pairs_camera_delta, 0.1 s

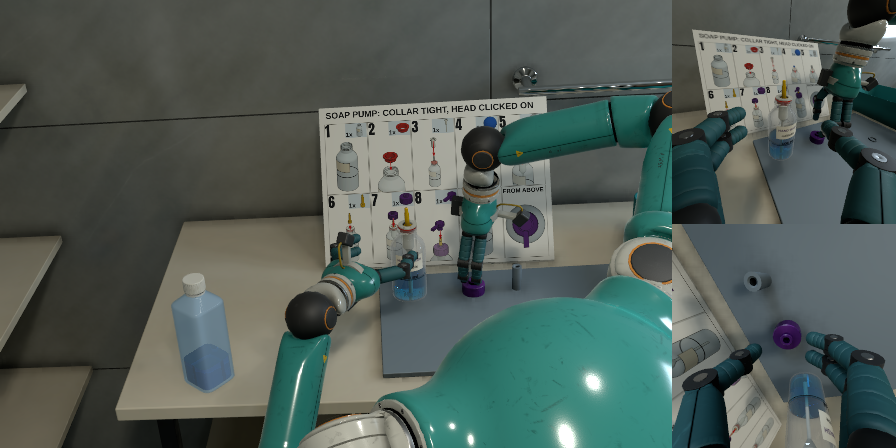R 239 70 1725, 2 81 59, -30 57 -77, 48, tips 0 -33 145, 12 32 146, -12 32 147. L 74 45 1615, 47 -37 80, 88 16 -44, 83, tips 0 51 145, 12 -50 147, -12 -49 146. Base. Camera 1768, -7 -88 -48

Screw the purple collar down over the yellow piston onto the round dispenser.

R: position x=-1 y=+8 z=+8 rotation rx=-5.9 ry=+1.6 rz=-2.0 grip=+1 thumb thumb_x=+0 thumb_y=-1 thumb_z=+0 index index_x=+0 index_y=+0 index_z=+0 middle middle_x=+0 middle_y=+0 middle_z=+0 | L: position x=+0 y=+0 z=+0 grip=+1 thumb thumb_x=+0 thumb_y=+1 thumb_z=+0 index index_x=+0 index_y=+0 index_z=+0 middle middle_x=+0 middle_y=+0 middle_z=+0 | base forward=+0 left=+0 turn_left=+0.0
